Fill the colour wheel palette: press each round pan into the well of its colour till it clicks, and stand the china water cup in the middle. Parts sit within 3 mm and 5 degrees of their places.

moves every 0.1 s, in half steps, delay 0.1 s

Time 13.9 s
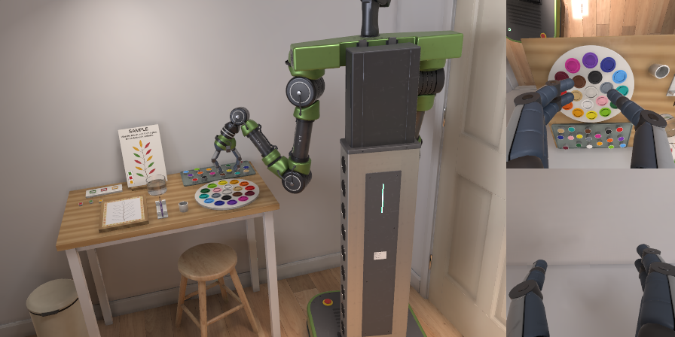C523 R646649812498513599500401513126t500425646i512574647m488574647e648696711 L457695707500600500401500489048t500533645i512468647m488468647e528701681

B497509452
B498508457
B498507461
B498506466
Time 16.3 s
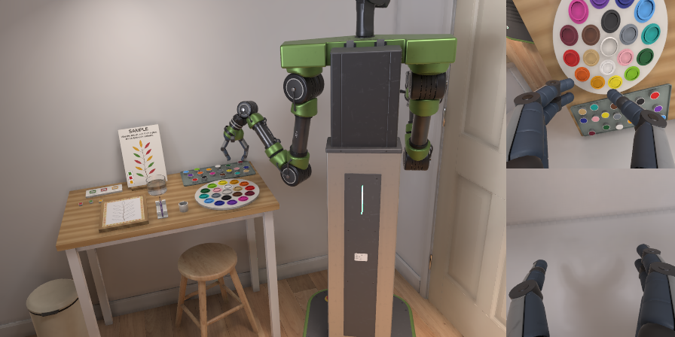C523 R672649796519513597503401512126t500425646i512574647m488574647e653696697 L461700739500600500401500510048t500533645i512468647m488468647e527701694

L451556580
L447562588
L446562590
L446564590
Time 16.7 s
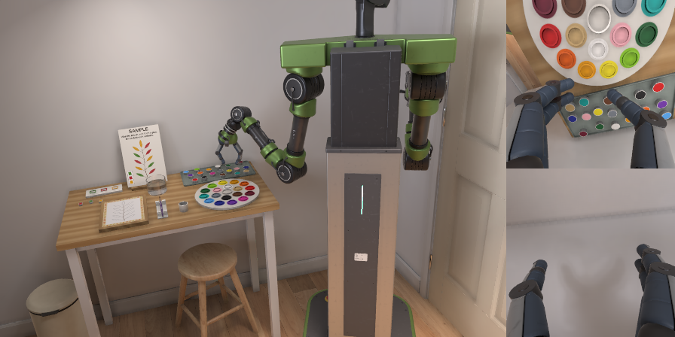C523 R672649796519513597503401512126t500425646i512574647m488574647e653696697 L453710753500600500401500510048t500533645i512468647m488468647e522700700

L447562588
L451562578
L459558566
L472554545
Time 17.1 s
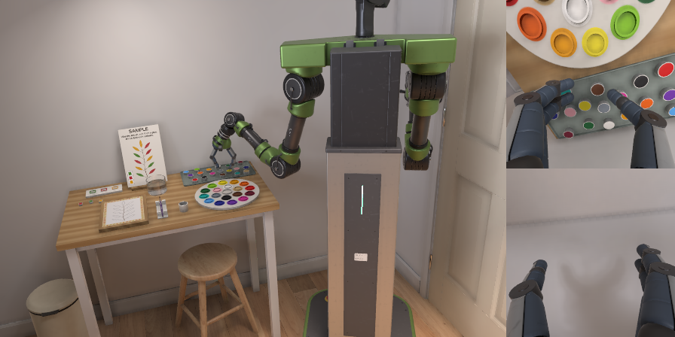C523 R672649796519513597503401512126t500425646i512574647m488574647e653696697 L444721767500600500401500510048t500533645i512468647m488468647e517697707

L485546525
L495536511
L500524502
hold
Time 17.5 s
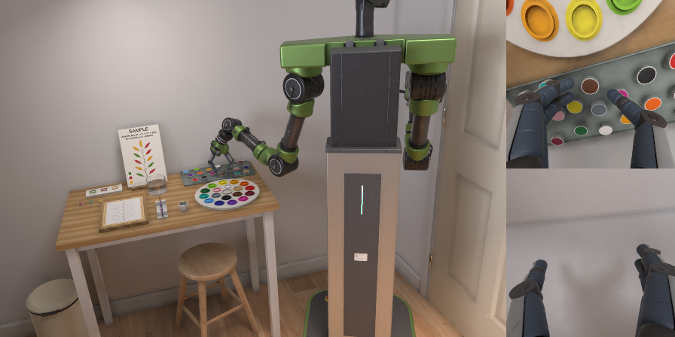C523 R672649796519513597503401512126t500425646i512574647m488574647e653696697 L442728771500600500401500511048t500533645i512468647m488468647e516697708

L500504498
L500500498500500500500
hold
hold
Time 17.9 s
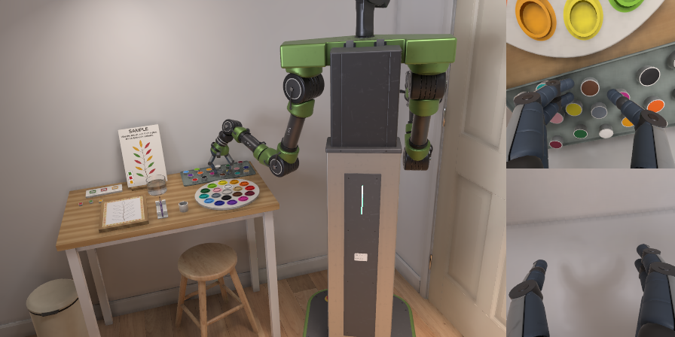C523 R672649796519513597503401512126t500425646i512574647m488574647e653696697 L442729771500600500401500510048t500533645i512468647m488468647e516697708

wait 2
L501512496t500492500i500509500m500509500
L501524496t500488500i500512500m500512500
L501524494t500488500i500512500m500513500
L501512496t500498500i500502500m500502500
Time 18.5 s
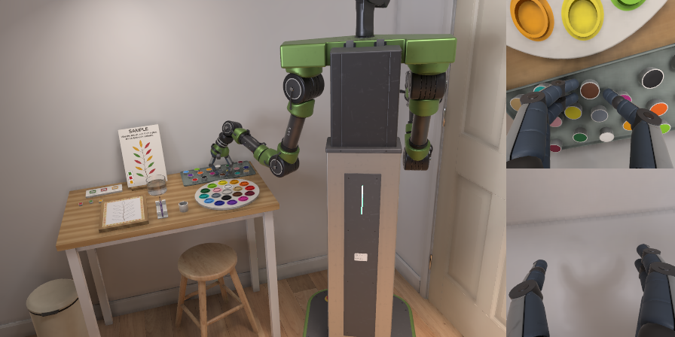C523 R672649796519513597503401512126t500425646i512574647m488574647e653696697 L442732770500600500401500510027t500523645i512478647m488478647e517697708

Lt500494498i500505498m500505498
Lt500490496i500509497m500509497
Lt500489496
Li500508498
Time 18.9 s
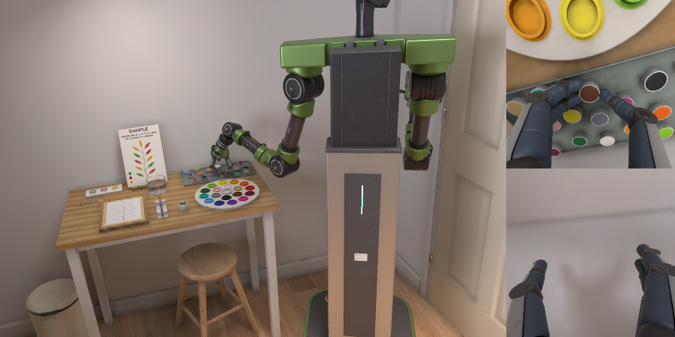C523 R672649796519513597503401512126t500425646i512574647m488574647e653696697 L442732770500600500401500510022t500520644i512481646m488481646e517697707

Lm500508498
L500496498i500508498m500509498
L500486498m500509497
L501472496
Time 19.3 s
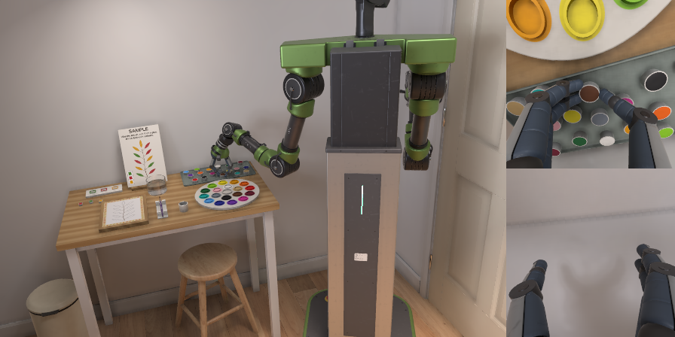C523 R672649796519513597503401512126t500425646i512574647m488574647e653696697 L442732770500600500401500510022t500520644i512481646m488481646e517697707

L505452489t500490497
L511440474i500508497
L521450443i500509497m500509497
L533468409t500489497
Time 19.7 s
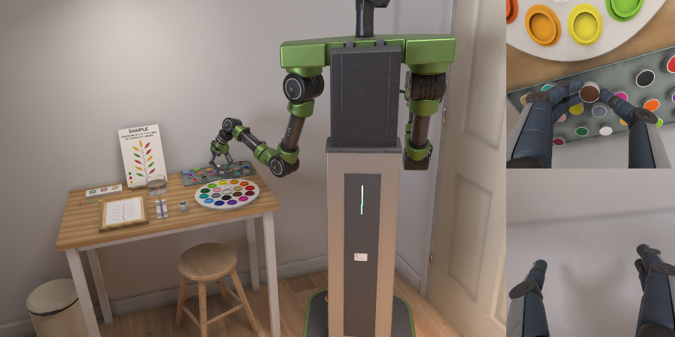C523 R672649796519513597503401512126t500425646i512574647m488574647e653696697 L443724767500600500401500511022t500520644i512481646m488481646e517697706

L542486385
L546494376
L549498374
L549498374
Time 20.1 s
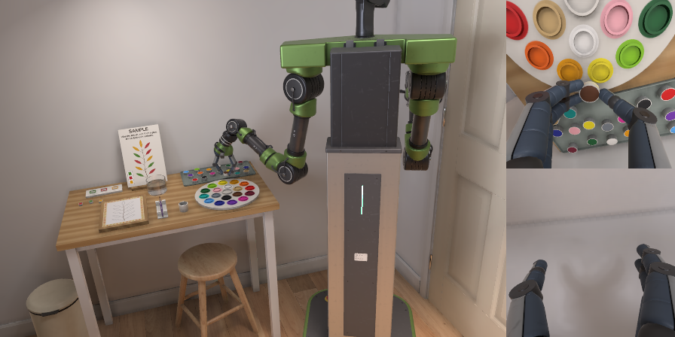C523 R672649796519512597503401512126t500425646i512574647m488574647e653696697 L450722747500600500401500510022t500520645i512481646m488481646e528701694

L548498376
L546500376
L542502385
L539502396
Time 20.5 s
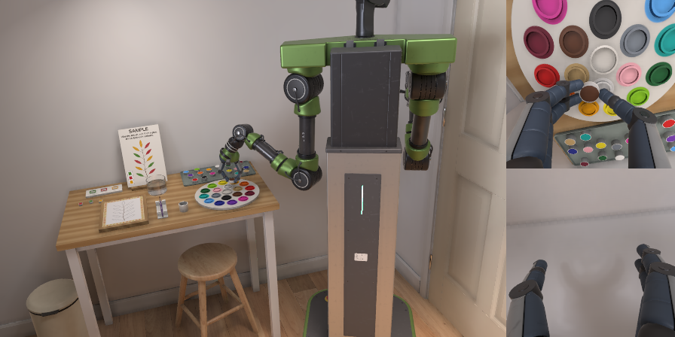C523 R672649796519513597503401512126t500425646i512574647m488574647e653696697 L458722727500600501401500511022t500520645i512481646m488481646e542702683

L531508417
L522514439
L513518464
L504516483
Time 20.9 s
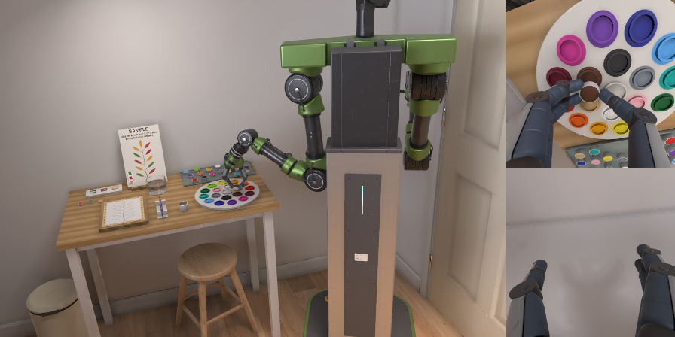C523 R672649796519513597503401512126t500425646i512574647m488574647e653696697 L463724715500600500401500511022t500520645i512481646m488481646e552701678

L501512494
hold
hold
hold
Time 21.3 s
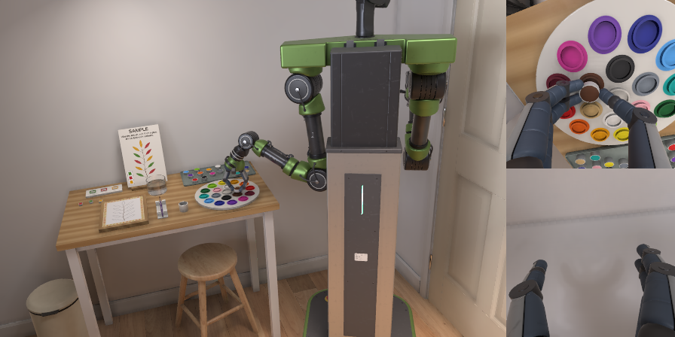C523 R672649796519513597503401512126t500425646i512574647m488574647e653696697 L463726715500600500401500511022t500520645i512481646m488481646e553701678

L499508498t500492498i500507498m500507498
L498518500t500497499i500502499m500502499
L498524500t500501500i500499500m500499500
L500520498t500502500i500498500m500498500
L500506498t500503500i500497500m500497500
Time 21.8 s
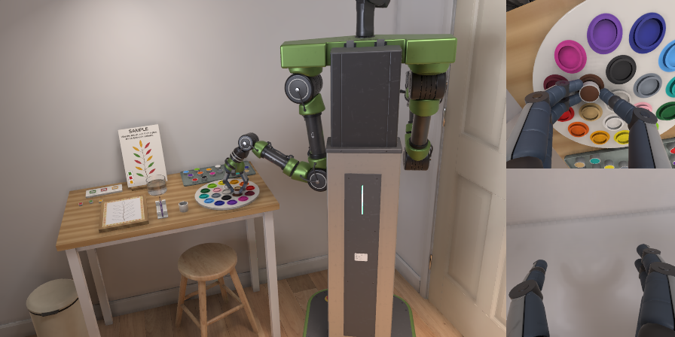C523 R672649796519513597503401512126t500425646i512574647m488574647e653696697 L462729715500600500401500510025t500521645i512480646m488480646e554701678

L500492498500500498500
L502478499500500494500i500498500m500498500
L507470498499500489500t500501500i500498500m500498500
L520474495499500487500t500501500
